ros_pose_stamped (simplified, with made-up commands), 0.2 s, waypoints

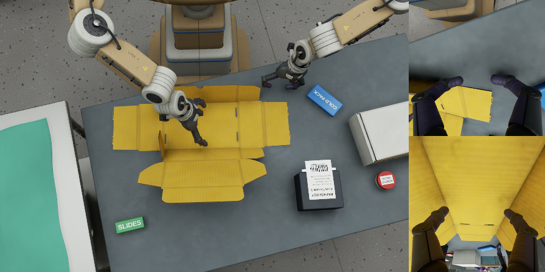R 444 8 38, 0 37 -93, -100 0 0, 108, tips 0 -63 146, 0 61 147. L 324 250 16, 10 -23 -97, 0 97 -23, 47, tips 0 32 130, 0 -31 130. Base. Camera 789 1 1280, -24 1 -97, 3 100 0
right_pose: {position: {x: 0.4444, y: 0.0084, z: 0.0380}, orientation: {x: -0.694, y: 0.694, z: 0.134, w: 0.135}}
right_gripper: {position: 0.1076}
right_thumb: {thumb_x: 0.0000, thumb_y: -0.0628, thumb_z: 0.1461}
right_index: {index_x: 0.0000, index_y: 0.0614, index_z: 0.1466}
left_pose: {position: {x: 0.3237, y: 0.2501, z: 0.0163}, orientation: {x: -0.005, y: 0.992, z: -0.114, w: 0.052}}
left_gripper: {position: 0.0469}
left_thumb: {thumb_x: 0.0000, thumb_y: 0.0320, thumb_z: 0.1304}
left_index: {index_x: 0.0000, index_y: -0.0315, index_z: 0.1303}
base: {forward: 0.0000, left: 0.0000, turn_left: 0.000}

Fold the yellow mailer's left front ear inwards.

right_pose: {position: {x: 0.4436, y: 0.0083, z: 0.0375}, orientation: {x: -0.691, y: 0.697, z: 0.135, w: 0.135}}
right_gripper: {position: 0.1079}
right_thumb: {thumb_x: 0.0000, thumb_y: -0.0630, thumb_z: 0.1458}
right_index: {index_x: 0.0000, index_y: 0.0616, index_z: 0.1468}
left_pose: {position: {x: 0.3236, y: 0.2481, z: 0.0177}, orientation: {x: -0.002, y: 0.992, z: -0.114, w: 0.051}}
left_gripper: {position: 0.0467}
left_thumb: {thumb_x: 0.0000, thumb_y: 0.0321, thumb_z: 0.1308}
left_index: {index_x: 0.0000, index_y: -0.0313, index_z: 0.1301}
base: {forward: 0.0001, left: 0.0002, turn_left: 0.000}
